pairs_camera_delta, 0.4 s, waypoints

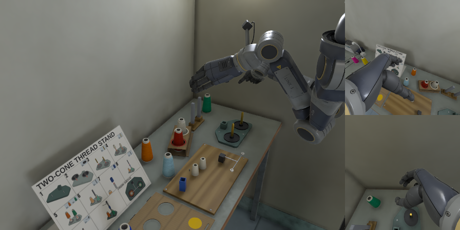R 353 -174 1445, -47 40 79, 71 -37 60, 40, tips 15 19 124, 24 74 125, 6 75 125, -10 40 66, -22 39 59. L 123 -112 960, -13 37 92, 98 -8 17, 96, tips 15 12 123, 21 -106 124, 4 -106 125, -13 -107 122, -28 -104 102. Base. Camera 865, -2 -85 -53

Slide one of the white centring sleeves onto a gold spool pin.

R: position x=+2 y=+79 z=+51 rotation rx=+2.6 ry=-4.7 rz=-0.9 grip=-1 thumb thumb_x=+0 thumb_y=+0 thumb_z=+0 index index_x=+0 index_y=+0 index_z=+0 middle middle_x=+0 middle_y=+1 middle_z=+0 ring ring_x=+0 ring_y=+0 ring_z=+0 little little_x=+1 little_y=+0 little_z=+0 | L: position x=+1 y=+81 z=+50 rotation rx=+0.0 ry=+0.0 rz=-0.1 | base forward=+0 left=+0 turn_left=+0.0
